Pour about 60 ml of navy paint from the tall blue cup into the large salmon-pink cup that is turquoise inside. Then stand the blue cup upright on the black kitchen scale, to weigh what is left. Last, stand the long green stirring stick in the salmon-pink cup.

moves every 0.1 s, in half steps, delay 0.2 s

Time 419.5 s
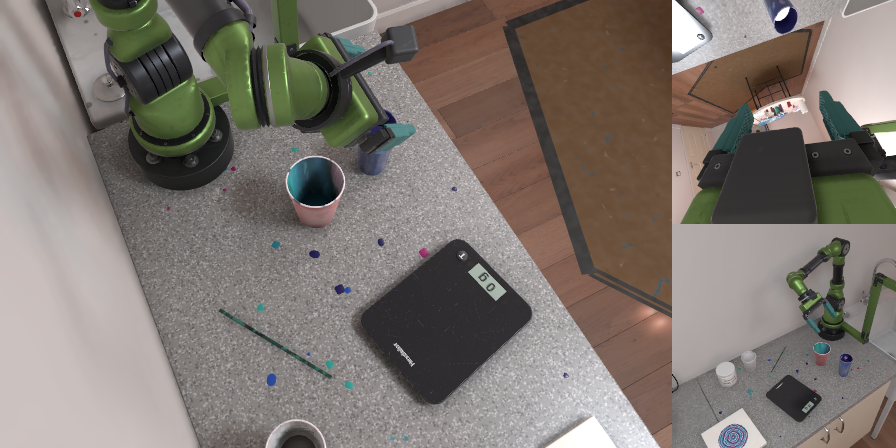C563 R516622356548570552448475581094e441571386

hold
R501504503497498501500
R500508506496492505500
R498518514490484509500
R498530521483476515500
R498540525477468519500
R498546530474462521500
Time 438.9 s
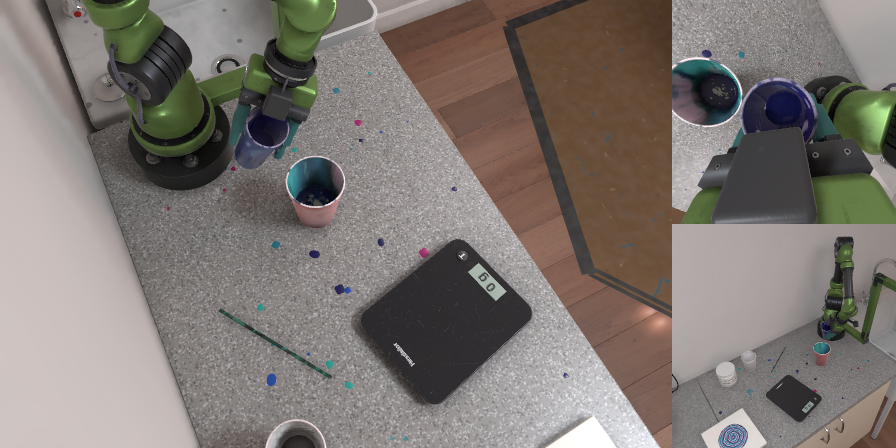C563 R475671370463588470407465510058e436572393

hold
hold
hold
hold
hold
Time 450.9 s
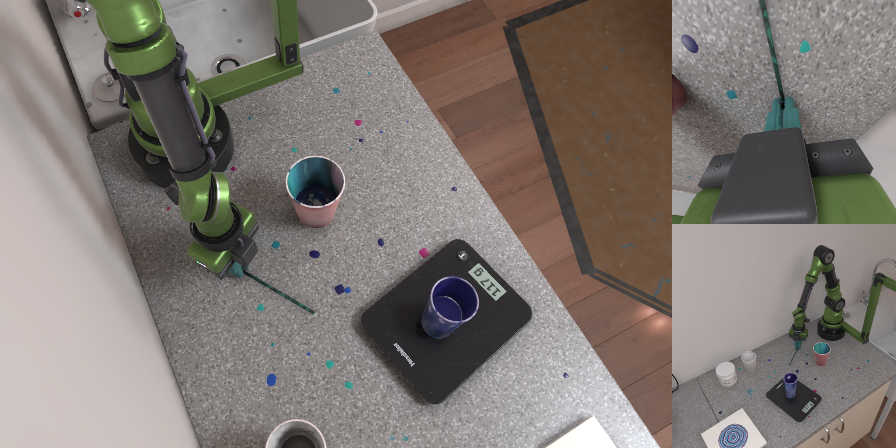C563 R467703333504600497450500414004e450575366

R500486500
R500474500
R500466500
R500466500
R500478500
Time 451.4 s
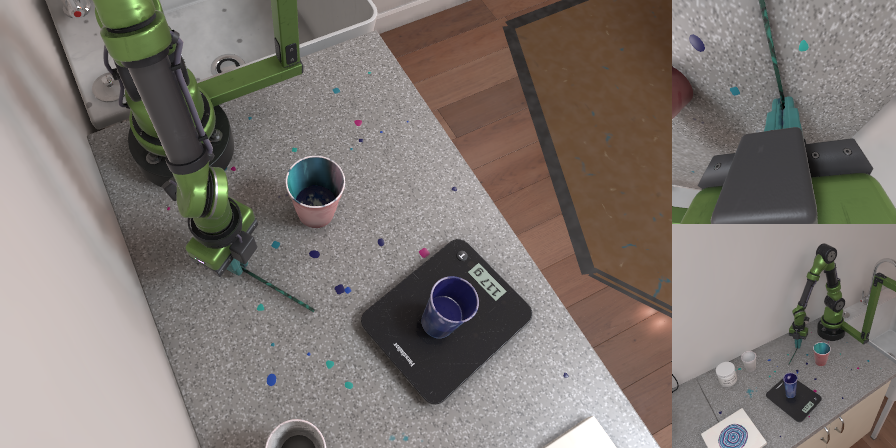C563 R467699333504600497450500414004e449574369

hold
hold
hold
R503492503501502503500
R505482509505506504500
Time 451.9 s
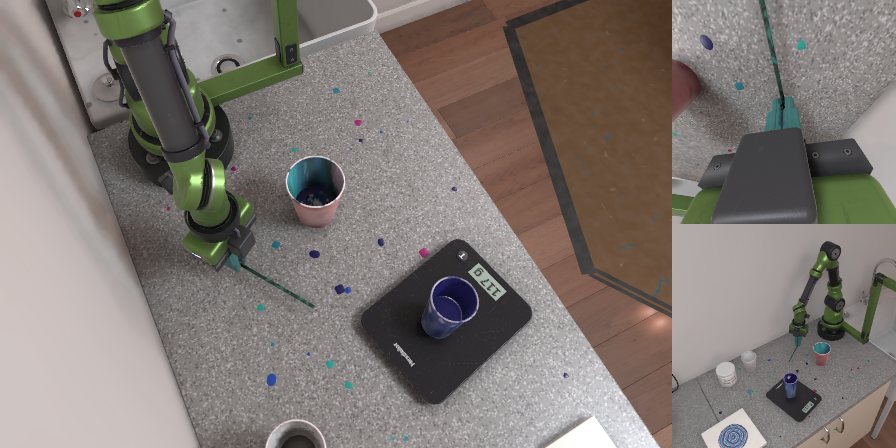C563 R467695333504600497450500414004e446573374

R509466515507512509500
R513454521508518512500
R518442525511524515500
R520438530515526517500
R524436532516528518500
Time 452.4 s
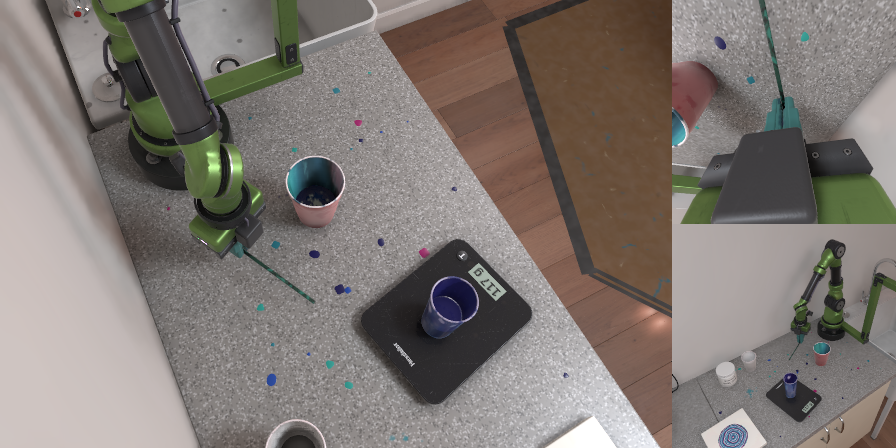C563 R469687337497600502441500419004e445572380

R523438533517528516500
R523440533518528514500
R523444533520528515500
R525446534520528515500
R525450534521528513500
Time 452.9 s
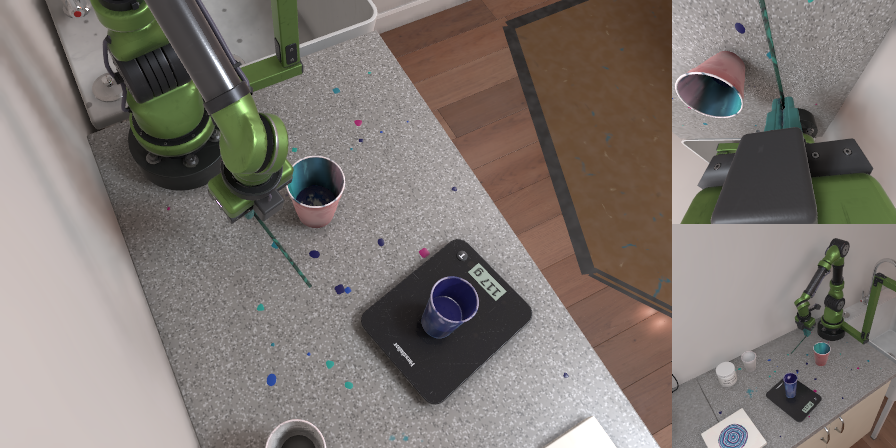C563 R475670346485597519422500437004e443572385

R525452534521528511500
R527454533522528509500
R527456533522528509500
R527460533522528509500
R527462533523528507500
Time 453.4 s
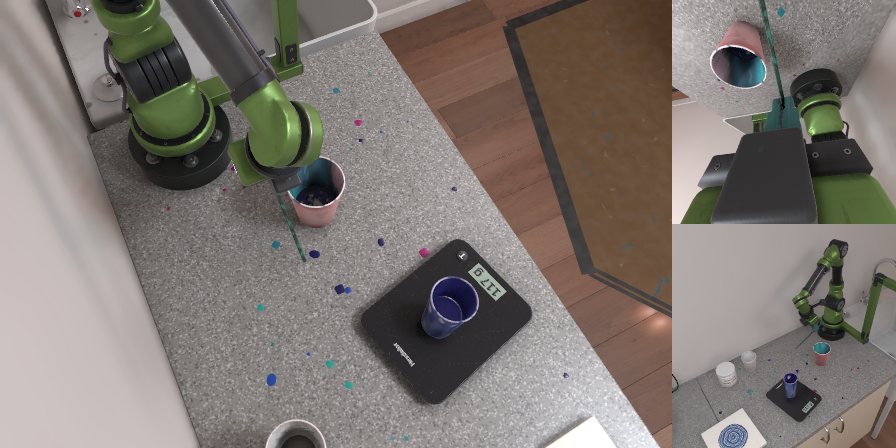C563 R482657355482589541408500460004e445572383

R527464533524528506500
R527468533523528503500
R529470534523528503500
R530474532523528503500
R530476532523528501500
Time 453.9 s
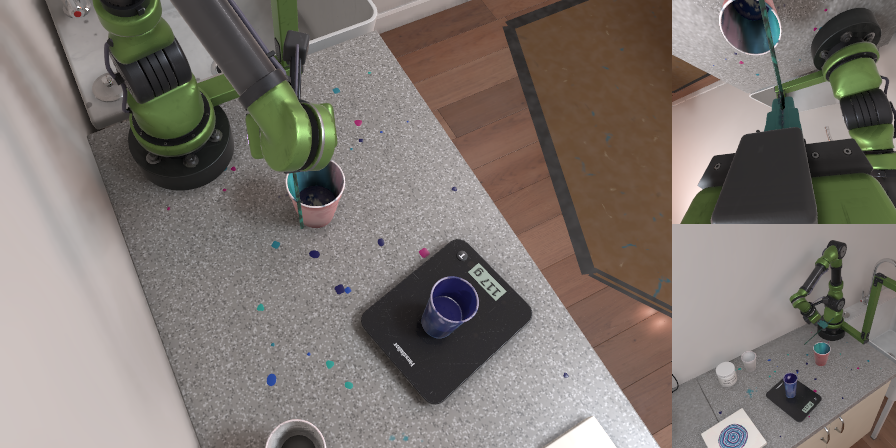C563 R489647364491578562401500485004e446572381

R530478532524528499500
R531480530524528499500
R531484530523528497500
R531486530521528496500
R528488527519524495500
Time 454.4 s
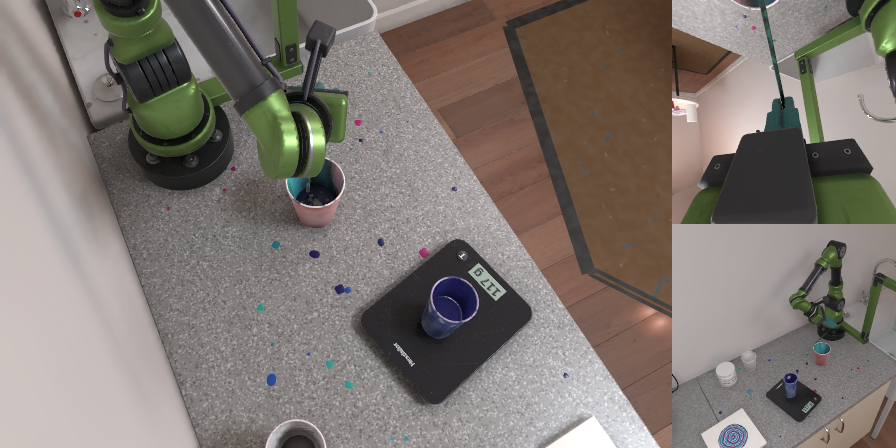C563 R498641372508562578401500511004e446572381

R524492521517520496500
R518496514512516497500
R511496509508510497500
R504498506504504500500
hold
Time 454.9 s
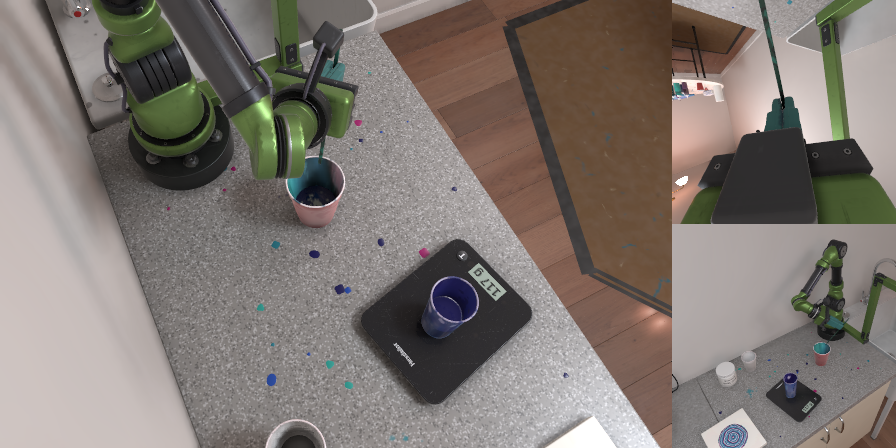C563 R504639378526549583404500530004e445572382

R500500500500500500500
hold
R500502500
R499510497
R498520495
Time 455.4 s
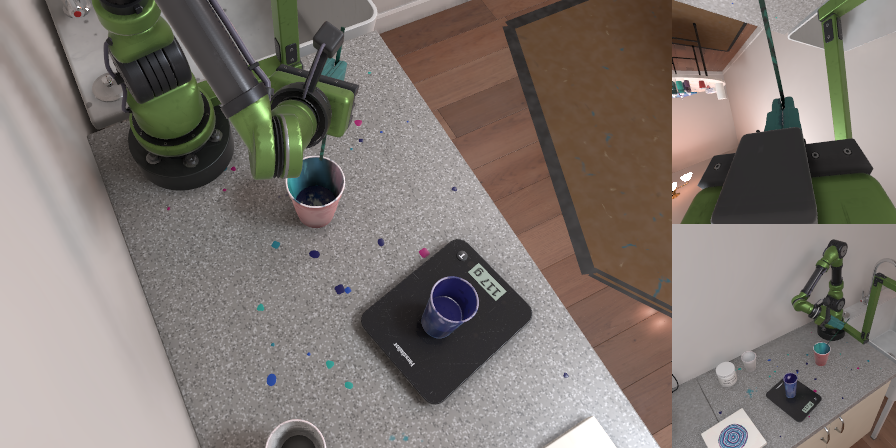C563 R504638379527548583405500531004e445572382

R497536488
R494550482
R493560480
R493564480
R493564480
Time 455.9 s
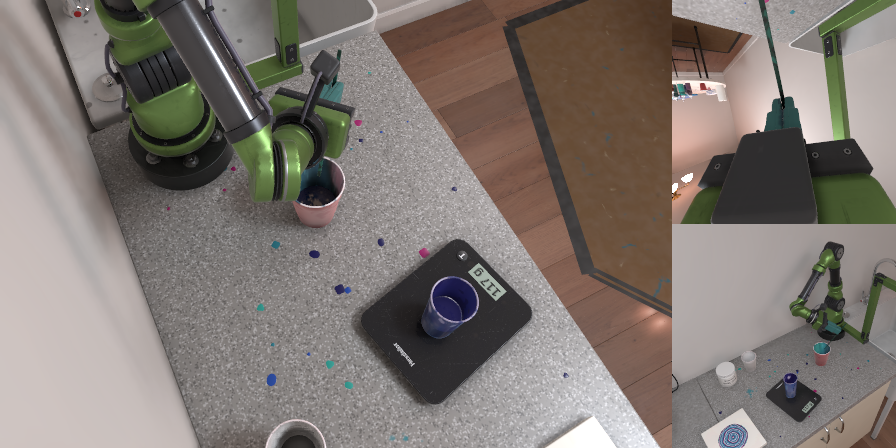C563 R503647376527548583405500531004e448573377

R493562482
R494554482
R495546485
R497536488e520512478
R497526492
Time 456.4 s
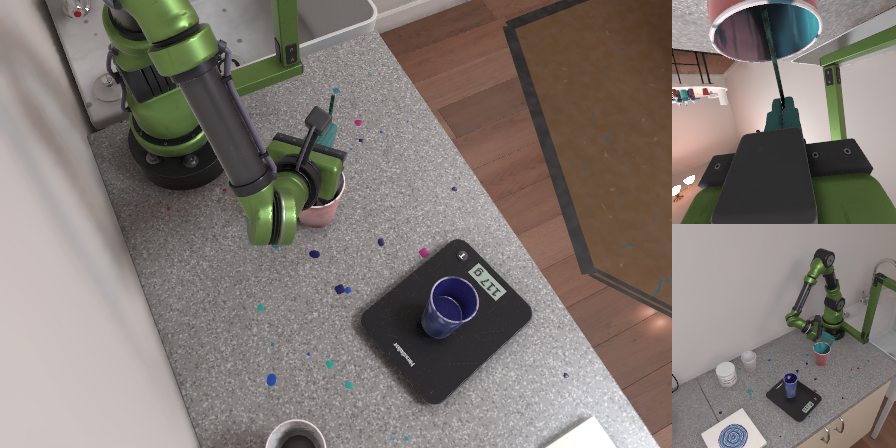C563 R502663371527548583405500531004e455577365

R498516495
R500510496
hold
hold
hold
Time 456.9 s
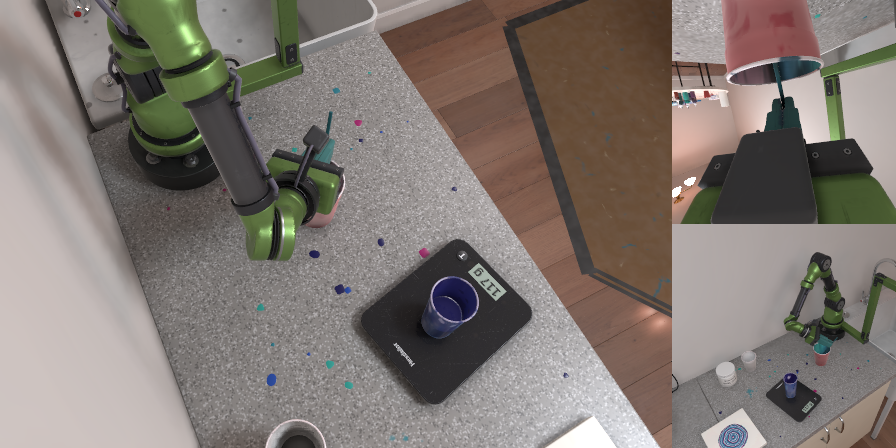C563 R501669369527548583405500531004e459579360

R499500502500500500525
hold
R500500500
hold
hold
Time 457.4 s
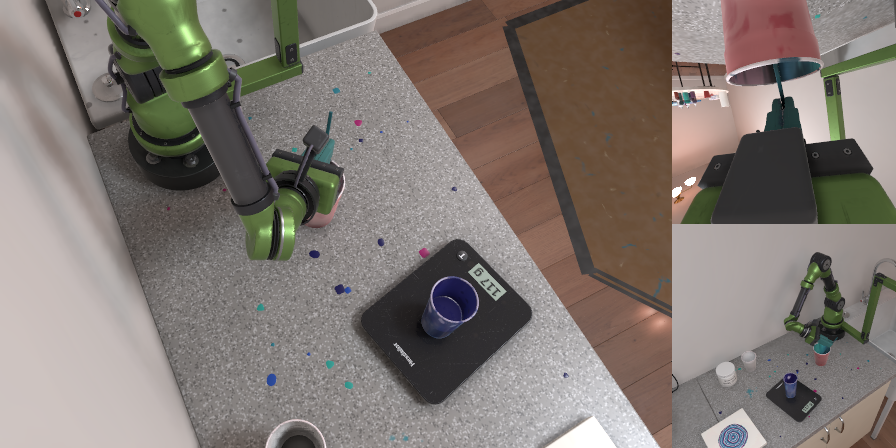C563 R501669369527548583405500531011e459579360

hold
hold
R498494495
R495486487
R491474475
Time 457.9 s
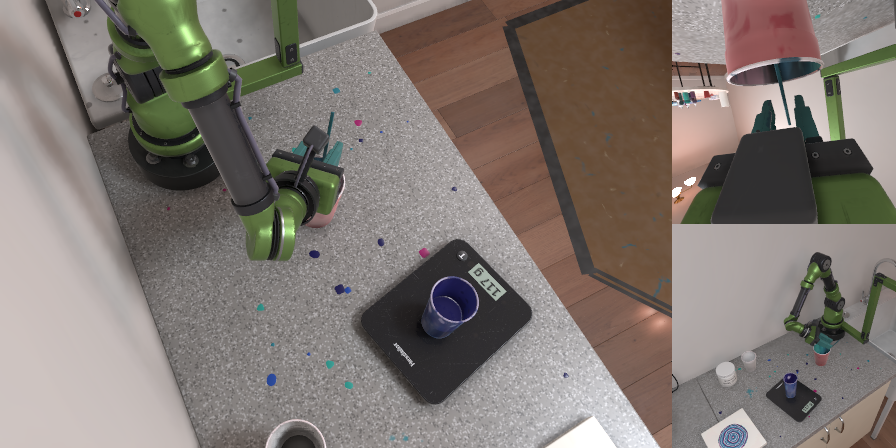C563 R501669369527548583405500531029e459579360

R489462465
R487454458
R485450454
R485452454
R487454458
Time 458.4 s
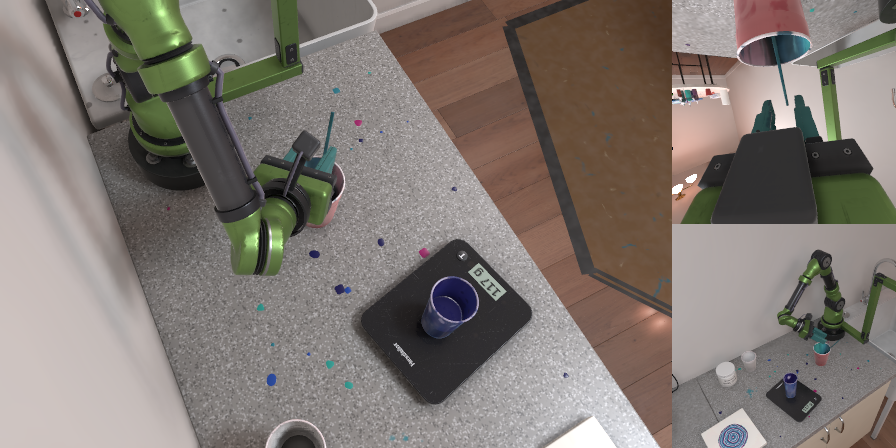C563 R498659360527549583405500531029e455578361

R490464467
R491476479
R496488490
R500496496
hold
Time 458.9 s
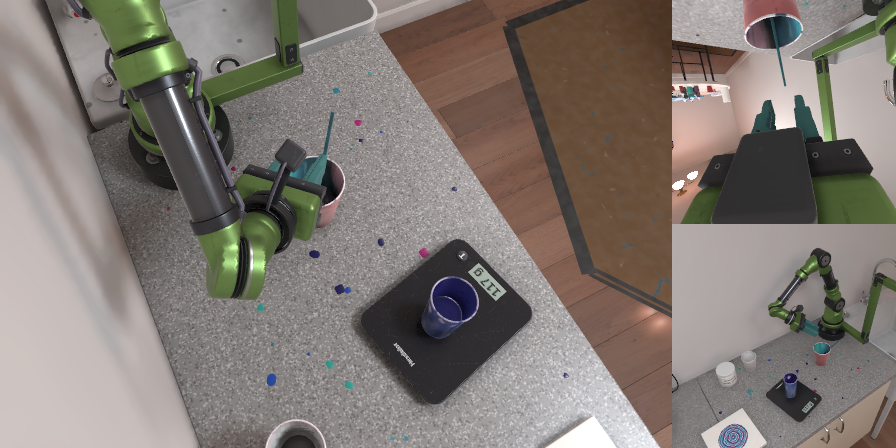C563 R495650352527549583405500531029e452577361

hold
hold
hold
hold
hold
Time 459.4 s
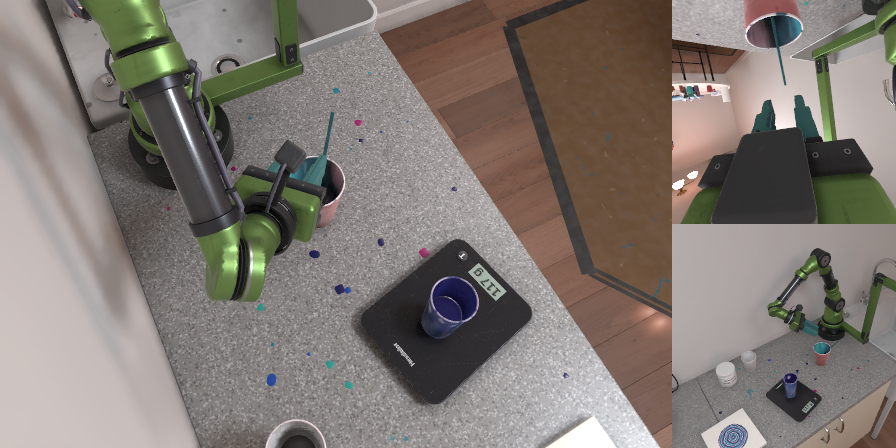C563 R495650351527548583405500531029e452578361

hold
hold
hold
hold
hold
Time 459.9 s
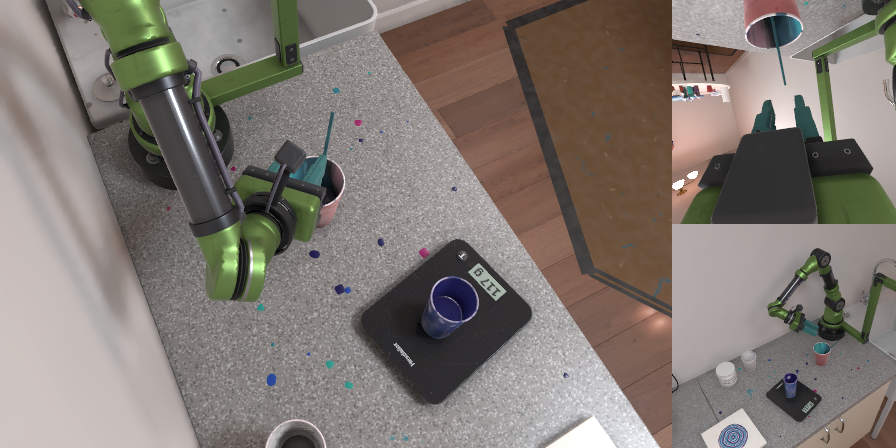C563 R495650351527548583405500531029e452578361

hold
hold
hold
hold
hold
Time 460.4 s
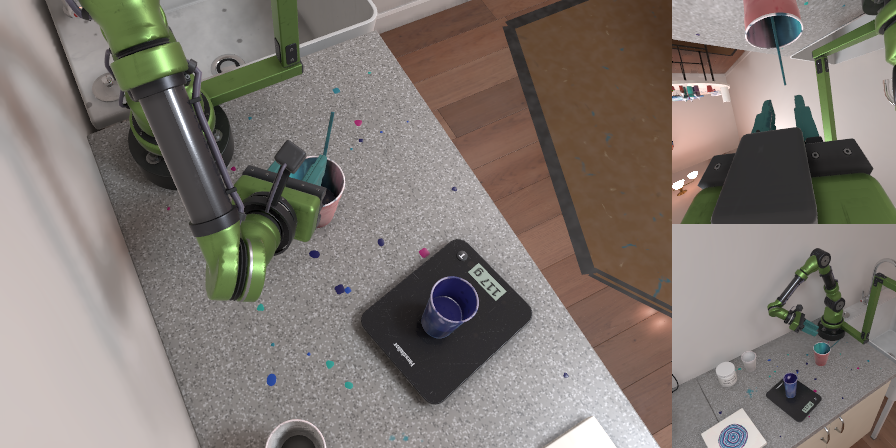C563 R495650351527548583405500531029e452578361

hold
hold
hold
hold
hold
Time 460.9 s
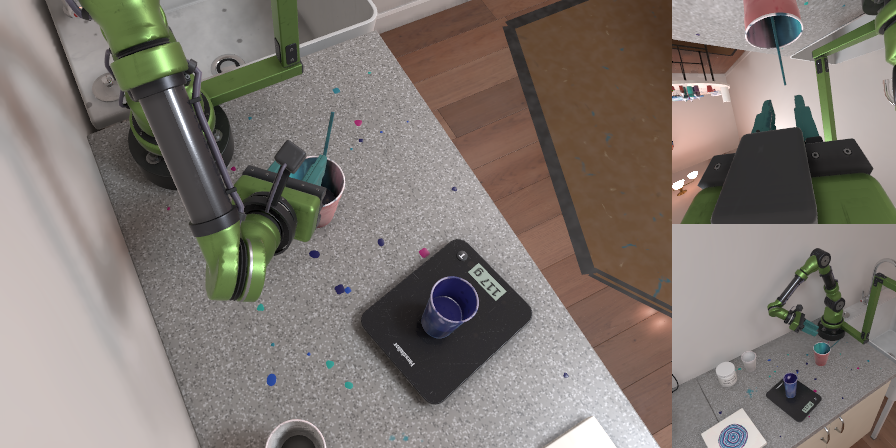C563 R495650351527548583405500531029e452578361

done
